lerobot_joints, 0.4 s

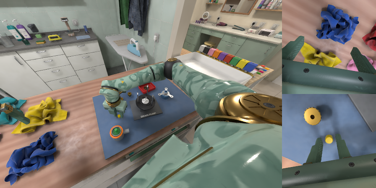R joints 83 35 -94 106 -134 98 95, 445 -140 30, 0 -1 -100, -80 -60 1, 31. L joints 108 41 -95 91 135 -112 87, 525 222 206, 0 0 -100, 0 100 0, 110. Torso joints 328. Base. Head -40 46. Camera 132 -52 515, 54 -44 -72, -64 -77 0
{"right_j1.pos": 83.5, "right_j2.pos": 35.4, "right_j3.pos": -94.4, "right_j4.pos": 105.6, "right_j5.pos": -134.4, "right_j6.pos": 98.0, "right_j7.pos": 95.0, "right_grip.pos": 28, "left_j1.pos": 107.7, "left_j2.pos": 40.8, "left_j3.pos": -94.8, "left_j4.pos": 90.9, "left_j5.pos": 134.6, "left_j6.pos": -112.2, "left_j7.pos": 86.6, "left_grip.pos": 100, "t1.pos": 328.0, "forward.pos": 0.0, "left.pos": 0.0, "turn_left.pos": 0.0, "pan.pos": -39.6, "tilt.pos": 45.8}

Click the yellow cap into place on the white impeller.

{"right_j1.pos": 83.0, "right_j2.pos": 35.4, "right_j3.pos": -94.6, "right_j4.pos": 105.5, "right_j5.pos": -134.8, "right_j6.pos": 97.6, "right_j7.pos": 95.2, "right_grip.pos": 0, "left_j1.pos": 107.7, "left_j2.pos": 40.8, "left_j3.pos": -94.8, "left_j4.pos": 90.9, "left_j5.pos": 134.6, "left_j6.pos": -112.2, "left_j7.pos": 86.6, "left_grip.pos": 100, "t1.pos": 328.0, "forward.pos": 0.0, "left.pos": 0.0, "turn_left.pos": 0.0, "pan.pos": -39.6, "tilt.pos": 45.8}
